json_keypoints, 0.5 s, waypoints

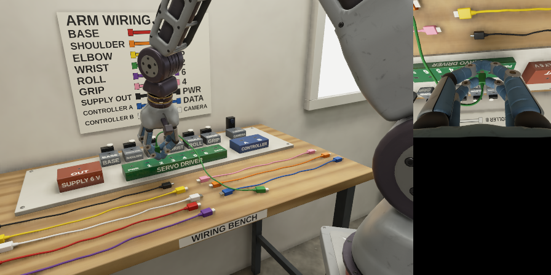R 788 -298 94, 22 -23 -95, 78 62 3, 0, tips 18 -5 145, 18 4 146, -18 12 146, -18 -13 146. Camera 481 345 376, 24 -91 -34, -97 -24 -4
{"arm": {"points": [761.8, -270.4, 207.5, 780.0, -304.5, 93.5, 795.7, -292.1, 94.0], "thumb": [18.4, -4.9, 145.0], "index": [18.4, 4.3, 145.6], "middle": [-18.4, 12.2, 145.5], "ring": [-18.4, -12.9, 146.2]}}

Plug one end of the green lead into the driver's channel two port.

{"arm": {"points": [774.6, -309.6, 189.9, 793.4, -347.6, 77.2, 808.8, -334.9, 77.3], "thumb": [18.4, 20.8, 127.8], "index": [18.4, -33.3, 116.1], "middle": [-18.4, -27.7, 118.9], "ring": [-18.4, 28.1, 118.3]}}
